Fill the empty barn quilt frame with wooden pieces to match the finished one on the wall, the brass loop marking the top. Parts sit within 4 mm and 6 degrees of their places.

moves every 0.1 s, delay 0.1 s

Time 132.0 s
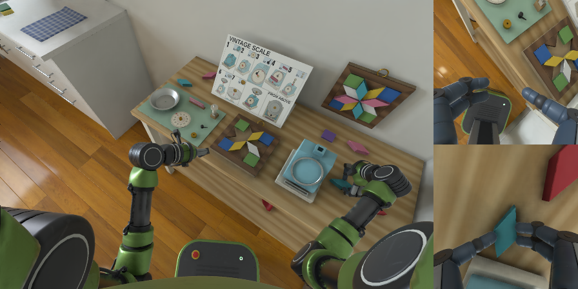C559 R630703324500600500491500400027t500478629i512522631m488522631e563658252 L475672341513592536597480517048t500533630i512468631m488468631e442657239

R500499499t500503498m500498498
R500498499t500505499i500495499m500495499
R500496499t500506499i500495499m500495499
R499495499t500506498
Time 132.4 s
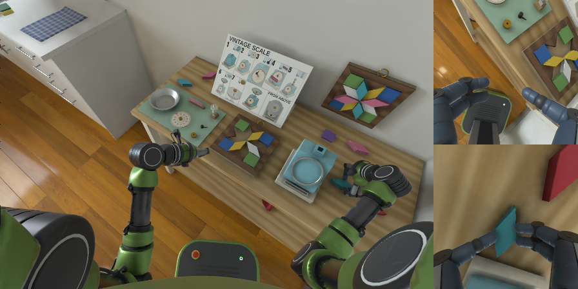C559 R630703324500600500491500400027t500478629i512522630m488522630e563658251 L475672341513592536597480517048t500533630i512468631m488468631e442657239

R499494499t500507497i500494498m500494498
R499494500t500508496
hold
R500496500t500509495i500493497m500493497
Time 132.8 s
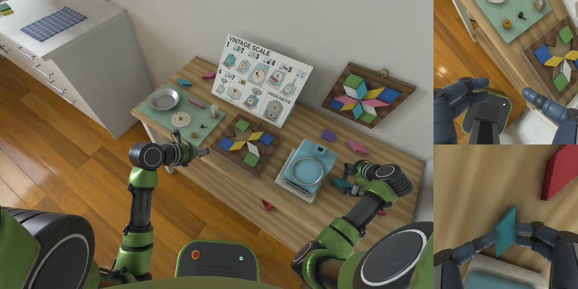C559 R630701324500600500491500400027t500478629i512522631m488522631e563658252 L475672341513592536597480517048t500533630i512468631m488468631e442657239

hold
Rt500510495i500492497m500492497
hold
hold
R498492498501500499500
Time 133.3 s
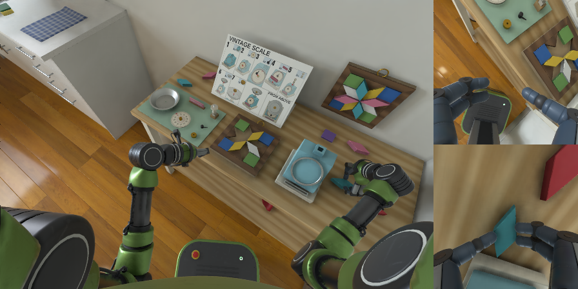C559 R630701324500600500491500400027t500478629i512522631m488522631e563658252 L475672341513592536597480517048t500533630i512468631m488468631e442657239

R497485496501499499500
R497477488502495497500
R498472480503490495500
R495467472504485493500
